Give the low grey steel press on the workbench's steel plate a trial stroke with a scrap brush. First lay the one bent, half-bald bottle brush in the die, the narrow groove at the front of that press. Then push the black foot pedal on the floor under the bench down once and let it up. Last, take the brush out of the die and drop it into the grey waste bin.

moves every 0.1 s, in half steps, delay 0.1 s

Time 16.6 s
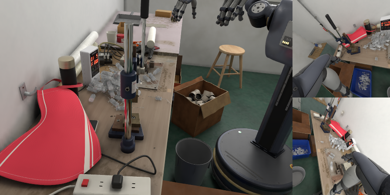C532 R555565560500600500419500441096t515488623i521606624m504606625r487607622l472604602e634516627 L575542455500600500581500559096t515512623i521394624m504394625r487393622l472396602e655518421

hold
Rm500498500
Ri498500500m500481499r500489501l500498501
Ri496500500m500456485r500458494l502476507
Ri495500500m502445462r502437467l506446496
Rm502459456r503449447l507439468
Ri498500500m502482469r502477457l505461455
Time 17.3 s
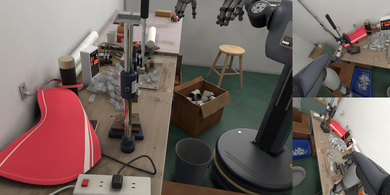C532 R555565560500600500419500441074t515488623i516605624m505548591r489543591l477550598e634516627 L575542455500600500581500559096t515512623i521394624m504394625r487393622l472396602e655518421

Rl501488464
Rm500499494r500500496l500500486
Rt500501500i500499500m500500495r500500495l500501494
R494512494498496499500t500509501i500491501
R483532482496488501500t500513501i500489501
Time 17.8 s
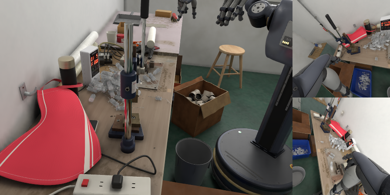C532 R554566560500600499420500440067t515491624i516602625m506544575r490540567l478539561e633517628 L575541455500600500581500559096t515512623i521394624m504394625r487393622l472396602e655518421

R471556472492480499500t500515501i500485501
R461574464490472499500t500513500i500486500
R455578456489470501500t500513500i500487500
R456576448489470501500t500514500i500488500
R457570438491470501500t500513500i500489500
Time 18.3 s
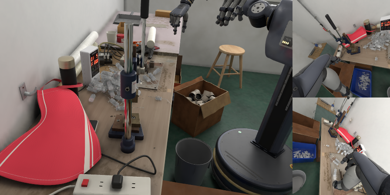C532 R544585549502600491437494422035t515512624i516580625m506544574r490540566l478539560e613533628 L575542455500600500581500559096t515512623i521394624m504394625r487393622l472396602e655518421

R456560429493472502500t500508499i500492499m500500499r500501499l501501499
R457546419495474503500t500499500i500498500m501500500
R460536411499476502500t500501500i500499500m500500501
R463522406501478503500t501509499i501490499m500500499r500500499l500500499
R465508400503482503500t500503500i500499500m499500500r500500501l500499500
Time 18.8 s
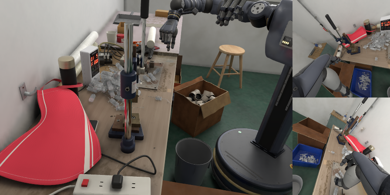C532 R533597528504599488457491410025t515519624i516573625m506544574r490541566l479540559e593558618 L575542455500600500581500559096t515512623i521394624m504394625r487393622l472396602e655518421

R470496398505484504500t500508499i500492499m500500499r500500499
R475486397507486504500t499497501i499505501m500500501r500500501
R477482398507488504500
R475482397507488504500
R476482400507488504500t500498500
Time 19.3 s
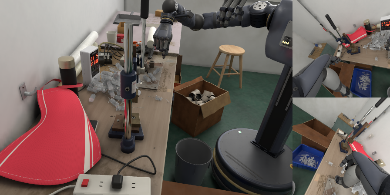C532 R525594501503600494470495405021t515522624i515572625m506543574r490540566l479539559e575577588 L575542455500600500581500559096t515512623i521394624m504394625r487393622l472396602e655518421

R477482402507488504500
R481486418505490504500e479476411
R486490441503494503500
R492492468503496503500
R497496489
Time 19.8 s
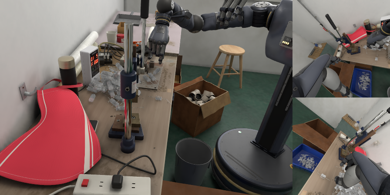C532 R520591479500600500479500402022t515521624i515573626m506544574r490540566l479539559e567573561 L575542455500600500581500559096t515512623i521394624m504394625r487393622l472396602e655518421

hold
hold
hold
R500504500 L501504498
R500514500e499514502 L500512500e500512500
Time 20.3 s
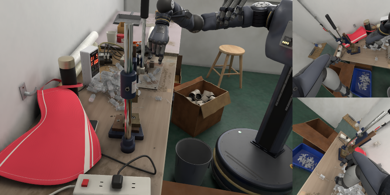C532 R519591478500600500480500402022t515521624i515573626m506544574r490540566l479539559e567572559 L575542455500600500581500559096t515512623i521394624m504394625r487393622l472396602e655518421

R500526500e499528502 L500526500e500526500
R500538500e500538500 L500538500e500538500
R500546500e501544503 L500546500e501544498
R500552500e501548503 L500552500e499548496
R500546500e501544503 L501546498e499544497
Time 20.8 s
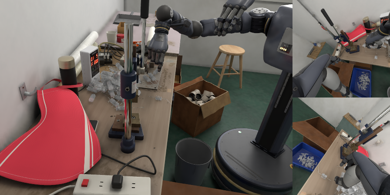C532 R519601478500600500480500402022t515521624i515573626m506544574r490540566l479539559e567580560 L575552455500600500581500559096t515512623i521394624m504394625r487393622l472396602e655526421

R500540500e500540500 L501540498e501540498
R502534501e500538500 L502536501e500538500
R502536501e500538500 L502536501e500538500
R500538500e500538500 L500538500e500538500
R500536500e500538500 L500536500e500536500
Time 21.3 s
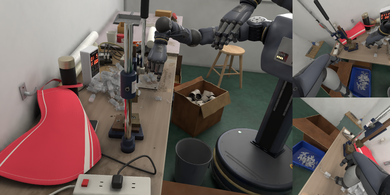C532 R519612478500600500480500402022t515521624i515573626m506544574r490540566l479539559e567591560 L575563455500600500581500559096t515512623i521394624m504394625r487393622l472396602e655538421

R500536500e500536500 L500536500e500536500
R500536500e500536500 L502534501e500536500
R500534500e500536500 L502534501e499536502
R500536500e500538500 L500538500e500538500
R500536500e500538500 L500538500e500538500
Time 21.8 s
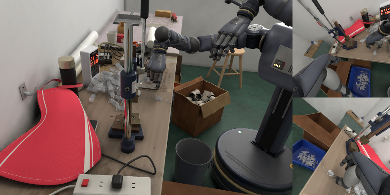C532 R519622478500600500480500402022t515521624i515573626m506544574r490540566l479539559e567602560 L575573455500600500581500559096t515512623i521394624m504394625r487393622l472396602e655548421

R501532498e500536500 L500532500e501536503
R501522498e499528497 L500522500e503528505
Le501514504
hold
R502500501
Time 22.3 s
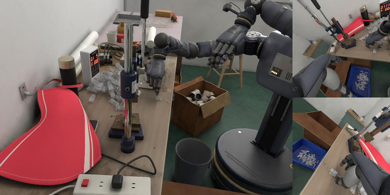C532 R519628478500600500480500402022t515521624i515573626m506544574r490540566l479539559e567610559 L575579455500600500581500559096t515512623i521394624m504394625r487393622l472396602e655556421

hold
hold
R502514501
R503528503
R501534503
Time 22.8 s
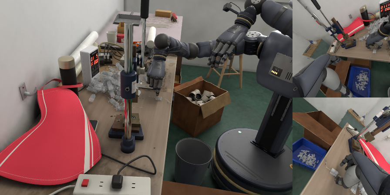C532 R520630478500600500480500402022t515521624i515573626m506544574r490540566l479539559e567610560 L575579455500600500581500559096t515512623i521394624m504394625r487393622l472396602e655556421

R502532501498502499500
R504530501
R502524501
R502516501
hold
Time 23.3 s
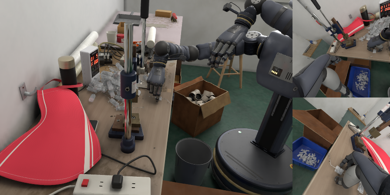C532 R520638479500600500479500402022t515521624i515573626m506544574r490540566l479539559e568615562 L575579455500600500581500559096t515512623i521394624m504394625r487393622l472396602e655556421

hold
Rt500505500i500495500
hold
Rt500505500i500494500
Rt500504500i500494500
Rt500504500i500494500
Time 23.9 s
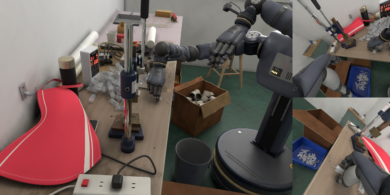C532 R520638479500600500479500402016t515526624i515569626m506543574r490540566l479539559e568615562 L575579455500600500581500559096t515512623i521394624m504394625r487393622l472396602e655556421

Rt500504500i500494500
Rt500504500i500493500
Rt500504500i501493500
Rt500501500i500496499
Rt500505498i501493497m500500499r500500499
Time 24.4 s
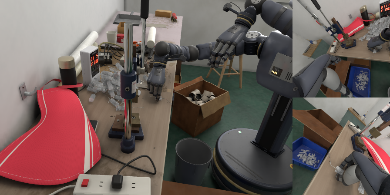C532 R520638479500600500479500402008t515530625i515562627m506543574r490540566l479539559e568615562 L575579455500600500581500559096t515512623i521394624m504394625r487393622l472396602e655556421

R500502500t501510497i502490496m500500497r500500497l500501498
Rt501513496i502488496l501500497
Rm500500497r500500497l501501497
Ri501489497m500500497r500500497l501501497
Rm500500497r500500497
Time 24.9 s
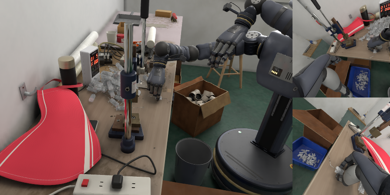C532 R520639479500600500479500402007t515530624i516560625m506544571r490540563l479539557e568615562 L575579455500600500581500559096t515512623i521394624m504394625r487393622l472396602e655556421

Rm500500497r500500497l500500498
Rm500500497r500500497l500500498
R500496500
R500476500m500500497r500501497l500501498
R499452502
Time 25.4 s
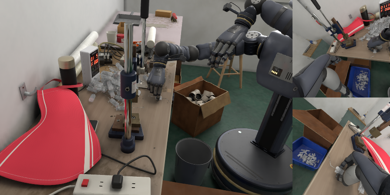C532 R520638479500600500479500402007t515531624i515560626m506544567r490540559l479540553e568615562 L575579455500600500581500559096t515512623i521394624m504394625r487393622l472396602e655556421

R500430513i502489496m500500497
R503422528500498500500
R504438558t502511497m500501498r500501499l500501499
R504464583
R504484596501498498500
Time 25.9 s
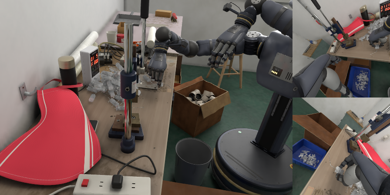C532 R521622486500600500480500402007t515531624i516560625m506544563r490541557l478541551e567608565 L575579455500600500581500559096t515512623i521394624m504394625r487393622l472396602e655556421

R506496599501496498500t501512497r499502499
R504502598e522496581
R499504599500498500500
R493508599
R492512596501498498500
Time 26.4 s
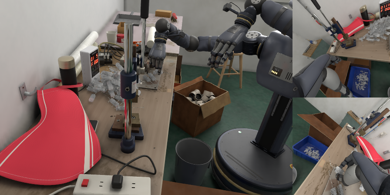C532 R521620513500600500482500402007t515531624i516560625m506545563r490543556l478542551e572608587 L575579455500600500581500559096t515512623i521394624m504394625r487393622l472396602e655556421

R491514592501496498500
R488512587
R490508568
R495506547
R496504524502498501500
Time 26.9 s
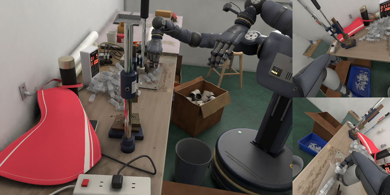C532 R519623537500600499484499401007t515531624i516560625m506545563r490543556l478542551e579606601 L575579455500600500581500559096t515512623i521394624m504394625r487393622l472396602e655556421

hold
hold
hold
R504506520
R505512542
